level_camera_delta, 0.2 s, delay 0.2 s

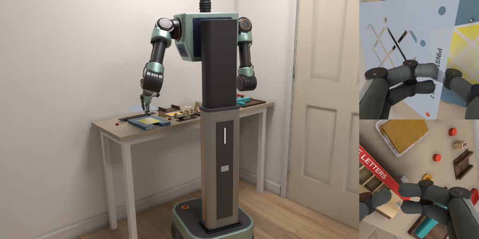R 258 431 2279, -5 81 59, -7 -59 81, 12, tips 0 -43 132, 12 -14 124, -12 -14 124. L -239 447 1993, -22 80 56, 28 61 -74, 0, tips 0 21 139, 12 12 125, -12 12 125. Base. Camera 539, -1 26 97, 100 3 0

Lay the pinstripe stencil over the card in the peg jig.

R498500500500500500499t500500500i500500500m500499500 L499501499t500495498i500500501m500500501 B499492513
